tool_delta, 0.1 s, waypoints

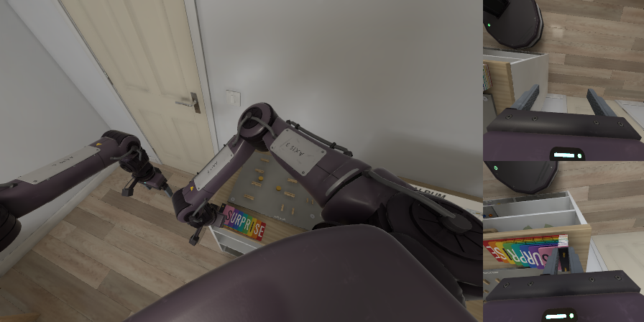R -103 694 237, 11 96 27, -93 1 36, 19. L -348 620 328, 0 100 0, -94 0 34, 96. Base. Head -26 52. Camera 754, 0 79 62, 100 0 0

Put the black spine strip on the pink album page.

R500500501500500501514 L500499500 B500500500 E502500
